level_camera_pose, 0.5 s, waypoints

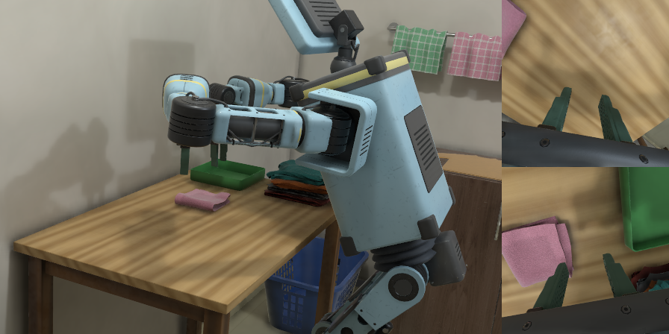R -57 537 2061, 4 99 9, 41 -10 91, 49. L -138 481 1733, 0 100 0, 7 0 -100, 39. Base. Camera 1461, 2 26 97, 100 -8 0
R486634765504599509541490591049 L465620683500600500507500400039 B500500500

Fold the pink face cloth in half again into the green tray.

R476640744509598519540479589049 L460614656500600500530500404039
